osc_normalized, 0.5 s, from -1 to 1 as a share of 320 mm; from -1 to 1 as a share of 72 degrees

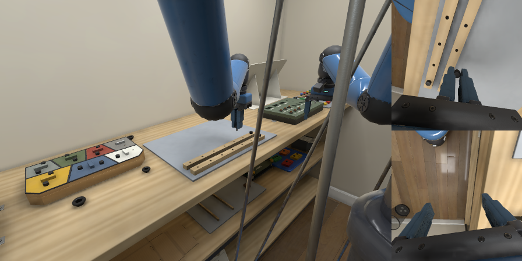R 456 -354 88, 0 0 -100, 74 67 0, 94. L 506 -30 83, 0 0 -100, 77 64 0, 13. Base. Camera -189 230 364, 92 -13 -38, -16 -98 -6

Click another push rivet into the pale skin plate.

[0.000, 0.000, 0.000, 0.000, 0.000, 0.000, -1.00, -0.025, 0.449, 0.021, -0.001, -0.003, 0.000, 0.99, 0.000, 0.000, 0.000]
